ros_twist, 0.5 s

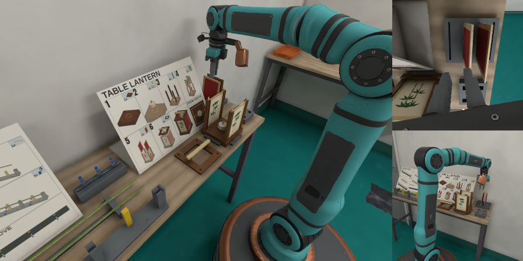R 656 -119 969, 0 0 -100, 37 -93 0, 20. Base. Camera 82 524 1372, 54 -53 -66, -66 -75 6

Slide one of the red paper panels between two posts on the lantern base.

twist: {linear: {x: 0.028, y: -0.023, z: -0.085}, angular: {x: 0.01, y: -0.01, z: -0.21}}
gripper: {position: 0.020}
cmd_vel: {linear: {x: 0.000, y: 0.000}, angular: {z: 0.000}}
